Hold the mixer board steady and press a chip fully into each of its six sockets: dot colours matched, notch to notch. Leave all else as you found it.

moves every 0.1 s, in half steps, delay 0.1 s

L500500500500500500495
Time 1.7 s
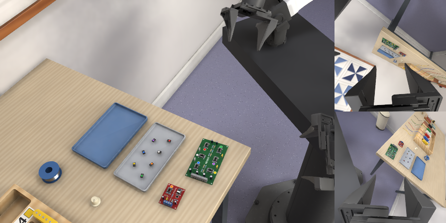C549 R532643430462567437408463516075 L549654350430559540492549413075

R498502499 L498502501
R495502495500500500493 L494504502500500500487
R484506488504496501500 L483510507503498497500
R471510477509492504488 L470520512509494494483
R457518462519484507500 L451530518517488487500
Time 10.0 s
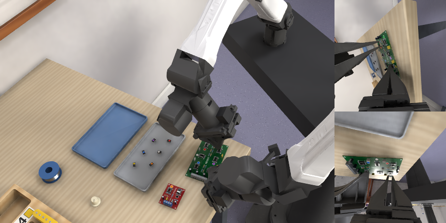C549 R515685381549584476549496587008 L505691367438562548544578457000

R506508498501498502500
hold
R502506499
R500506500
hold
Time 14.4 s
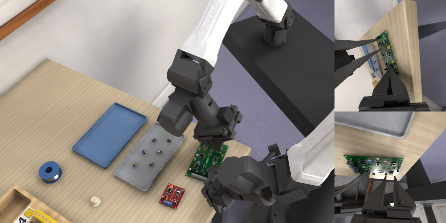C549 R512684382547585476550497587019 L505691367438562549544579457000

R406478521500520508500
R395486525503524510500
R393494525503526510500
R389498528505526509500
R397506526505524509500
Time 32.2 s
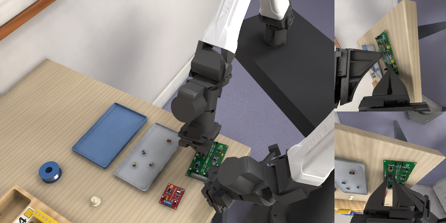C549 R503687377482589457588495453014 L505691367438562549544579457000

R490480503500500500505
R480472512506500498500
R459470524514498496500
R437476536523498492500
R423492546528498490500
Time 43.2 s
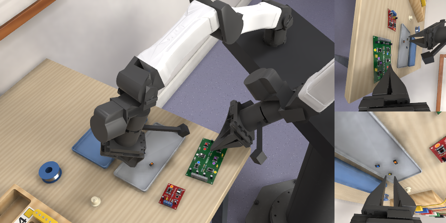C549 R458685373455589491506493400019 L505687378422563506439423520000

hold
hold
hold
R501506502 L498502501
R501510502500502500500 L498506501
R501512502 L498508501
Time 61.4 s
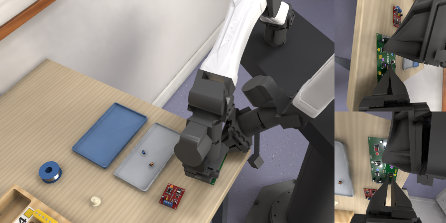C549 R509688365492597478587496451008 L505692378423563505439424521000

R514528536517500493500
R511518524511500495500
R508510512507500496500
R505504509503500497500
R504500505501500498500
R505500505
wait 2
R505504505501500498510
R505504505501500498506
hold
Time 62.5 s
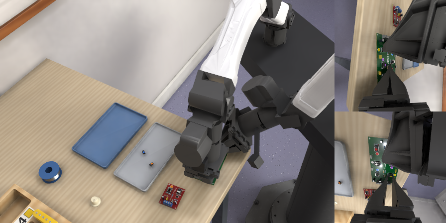C549 R509687365492597477587495451018 L505692378423563505439424521000

hold
R502496499500498500500
R501490496498494501500
R501486496498486499500
R501482496498474499500
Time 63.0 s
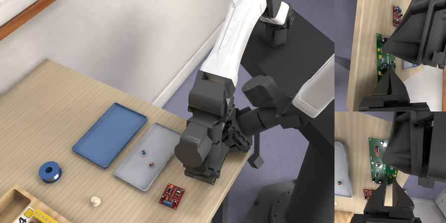C549 R509687365493597477588496453014 L505692378423563505439424521000

R501482498500474500505
R498484501500484500500
R487482506498500501500
R472480512496512501500
R448478521492528502500
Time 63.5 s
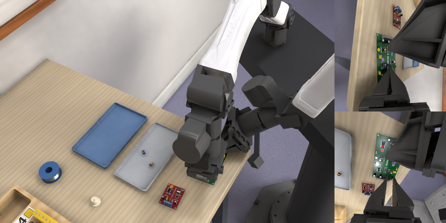C549 R507683365495597475593495463014 L505692378423563505439424521000

R424482527490544503500
R409486531487558506500
R402488535486564508500
R396492539486568510500
R396498537489568511500
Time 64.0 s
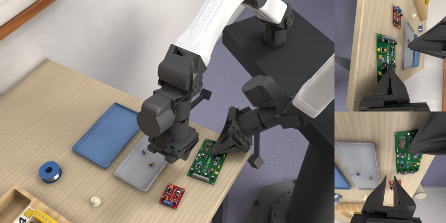C549 R488680372480594472571494430019 L505692378423563505439424521000

R400506536491564511500
R409512533492554510500
R427516528496540507500
R444520522497526505500
R464518514499514502500
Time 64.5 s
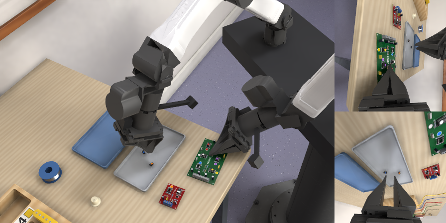C549 R467682380461590479535493406019 L505692378423563505439424521000

R482514509
R493508504
hold
hold
R499506502501502502500
R497512503
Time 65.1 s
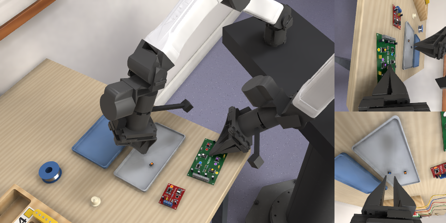C549 R464684381461590480533493406019 L505692378423563505439424521000

R497514503501502502500
R496512501499502502500
R497510503
R500508500
hold
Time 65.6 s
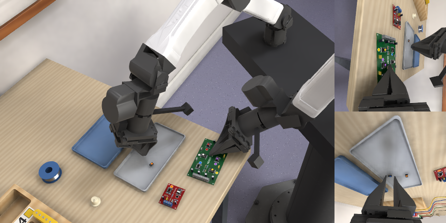C549 R464686382459589480532493405019 L505692378423563505439424521000

hold
hold
R498500501501500502480
hold
hold
hold
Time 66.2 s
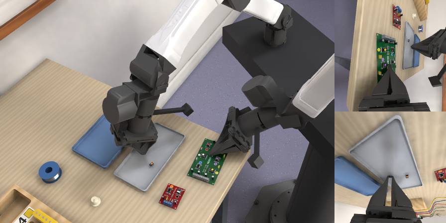C549 R464687382459589480532494405008 L505692378423563505439424521000

R498500501
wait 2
R498494501
R498488501
R506478498500490500500
R517470495501476502500
R530470490501450502500
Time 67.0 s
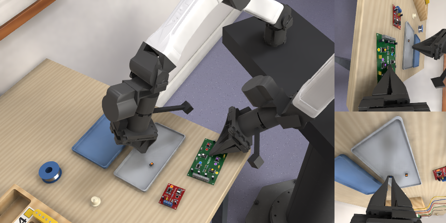C549 R465684381459589478535493407008 L505692378423563505439424521000

R541476485503426503500
R547482481503410503500
R551488480502404506500
R551494482502400506500
R552498484502400506500
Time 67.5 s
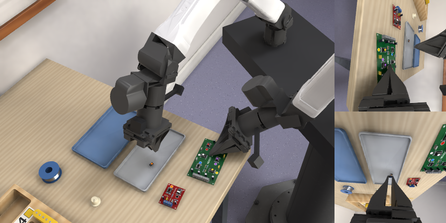C549 R475680378477589459584497446008 L505692378423563505439424521000

R552500484501400504500
R552498484501400504500
R552502484501400504500
R552506486503400503500
R553510488503402503500
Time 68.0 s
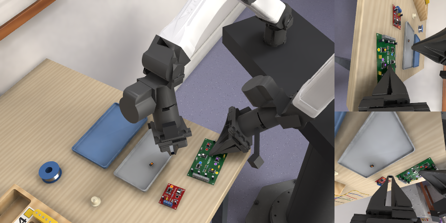C549 R487680374510589455597501524008 L505692378423563505439424521000

R553510488501406504500
R551514488501414504500
R547516489501424504500
R537520492502446501500
R528524495502466501500
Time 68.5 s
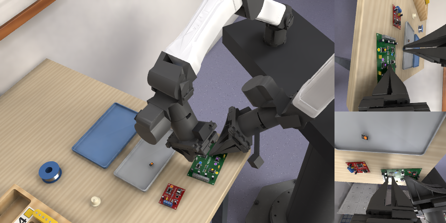C549 R498683371533590473559503581008 L505692378423563505439424521000

R515520496500484500500
R508514498500492500500
hold
hold
hold
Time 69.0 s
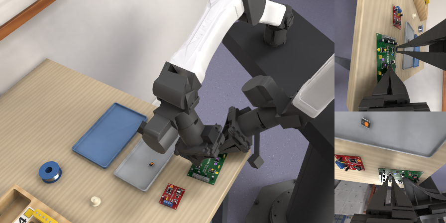C549 R501686370536590477550502587008 L505692378423563505439424521000

R501502498
hold
R502504499501500502500
hold
R502506499
hold
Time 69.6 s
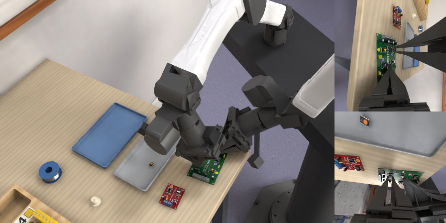C549 R501687370536590477549502587008 L505692378423563505439424521000

R499506502
R497506505
R499506502
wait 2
R497516511507500502500
R496528522511500503500
R493536529514500505500
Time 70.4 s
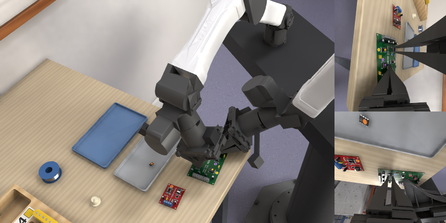C549 R501688370536591477550502587008 L505692378423563505439424521000

R496542532518500504500
hold
R497534528
R496522518511500503500
R497512513505502503500
R498506509502500501500
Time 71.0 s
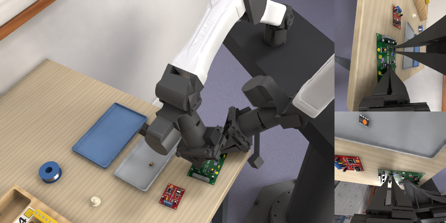C549 R501689371536591478550502587008 L505692378423564505439424521000

R499504504502500499500
R501504504
hold
hold
R499506504502500501510
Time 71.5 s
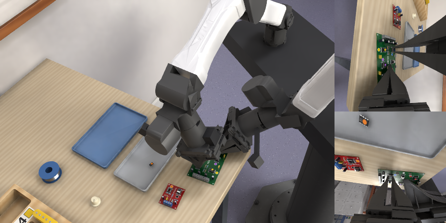C549 R501688370536590477550503587008 L505692378423563505439424521000

R500506506502500501506
hold
hold
R501502504 L521528494498502486500
R501496502501500498500 L514518496497500490500
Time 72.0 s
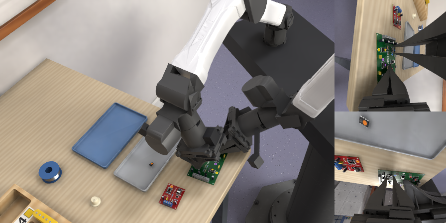C549 R501688370535591477549503587014 L505692378423563505439424521000

R500490500 L506508500499500496500
R502488499 L500500500500500500500
R500484506500504500515 L498496501501500502500
R502474514498510501500 L498492501
R501460527497524503500 L503482495
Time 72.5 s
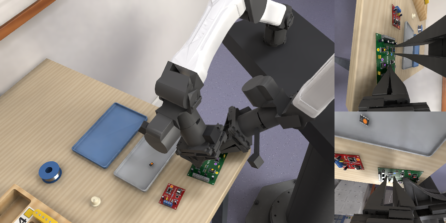C549 R501685371535590476551503586027 L505691378422562505440423521000

R503454543493542506500 L508466492
R505452555490556509500 L521452478500500500530
R503454564489566511500 L538444457
R502458568491572513500 L550442439507494494500
R501462566493576512500 L555446429515482486500
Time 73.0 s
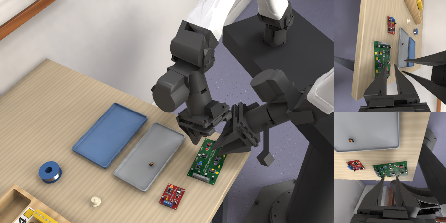C549 R502675382517590460579512560029 L509682372422562505440423520030

R503464565495576514500 L553452430527466476500
R503466564497574513500 L550460439536452465500
R501468564497570513500 L544466447544444457500
R502474560499564513500 L539470454548440454500
R502482553501552510500 L537476459548440456500
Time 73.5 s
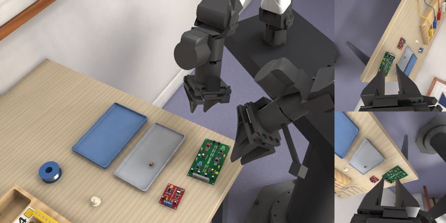C549 R503667397482589458597522505029 L520672358438579500423440479030

R501488543500536506500 L530480465543446459500
R500494531499520504500 L523482471535456468500
R500498516 L516488477527466476500
R500500508501504502500 L512494482519478485500
L506500490510488491500
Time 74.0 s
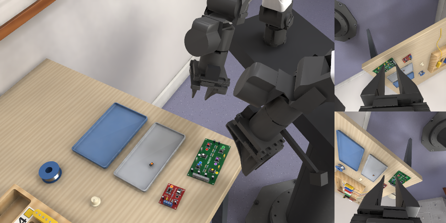C549 R503665405470588464595526484029 L525668350461592507427473437030

L503502495
L501502498
hold
hold
hold
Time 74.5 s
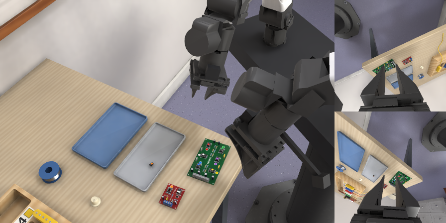C549 R503665406470588464595526484029 L526668349463593508428477434030

hold
hold
hold
hold
hold
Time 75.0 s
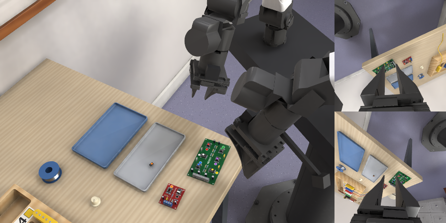C549 R503665406470588464595526484029 L526668349463593508428477434030

done
